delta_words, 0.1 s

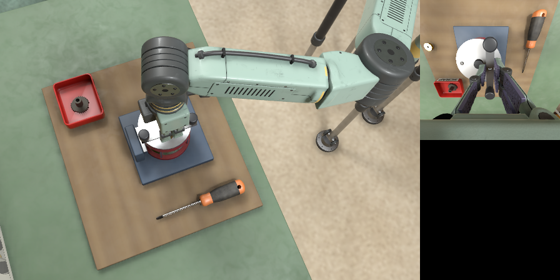R -26 812 299, 0 100 0, 37 0 -93, 15. Base. Camera 1752, 6 95 32, 100 -7 0

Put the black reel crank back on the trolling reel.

R down 5 close 10 B500500500
